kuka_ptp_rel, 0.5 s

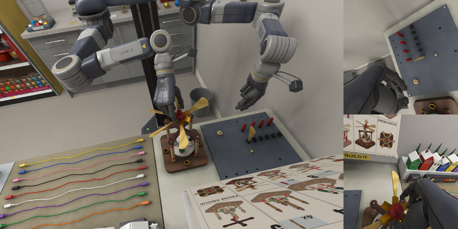R joints 8 85 -82 96 47 -99 118, 502 42 265, 13 29 -95, 87 -50 -3, 33, tips 15 14 124, 15 80 125, 6 44 75, -10 41 66, -21 39 60. L joints 52 90 -87 76 96 -102 132, 499 282 226, 3 -61 -79, 36 -73 58, 10, tips 15 -34 125, 24 -59 126, 6 -59 126, -10 -40 66, -22 -39 59. Torso joints 618. Base. Camera 883 -16 708, -65 5 -76, 19 98 -9

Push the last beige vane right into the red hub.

R: PTP_REL {A1 -1.89, A2 -1.44, A3 -1.97, A4 -1.43, A5 -1.42, A6 -1.71, A7 5.31}
R: GRIP(32.9)
L: PTP_REL {A1 -6.70, A2 1.83, A3 -10.95, A4 -2.25, A5 -13.61, A6 4.15, A7 -4.90}
L: GRIP(10.3)
SET_torso({t1 -2.2})
